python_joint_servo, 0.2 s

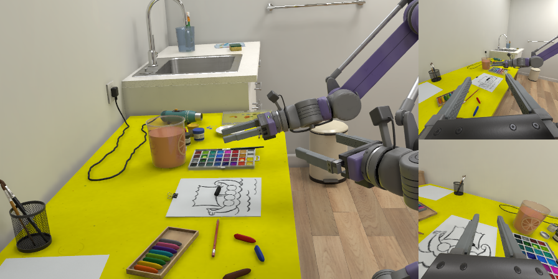R joints -9 10 123 116 -1 56, 597 -81 157, 97 13 -20, 16 -98 12, 42. L joints 55 17 107 92 113 87, 380 383 282, 52 -85 -7, -85 -52 11, 80. Torso joints 163. Camera 472 1252 588, 12 -94 -31, -99 -11 -7
right.servo_j([-0.154, 0.171, 2.155, 2.022, -0.024, 0.974])
right.gripper.move(0.042)
left.servo_j([0.952, 0.299, 1.876, 1.606, 1.974, 1.526])
left.gripper.move(0.080)
torso.move(0.163)

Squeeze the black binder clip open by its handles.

right.servo_j([-0.183, 0.207, 2.124, 2.301, -0.100, 0.716])
